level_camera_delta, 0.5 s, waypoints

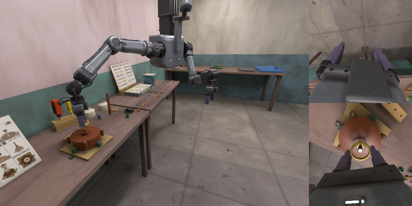R -432 412 736, 0 100 0, -34 0 94, 58. L 424 426 1054, 0 100 0, -64 0 -76, 94. Base. Camera 1374, -1 38 93, 100 3 0

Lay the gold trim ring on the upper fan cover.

R499540499499500501490 L501500500 B500500500
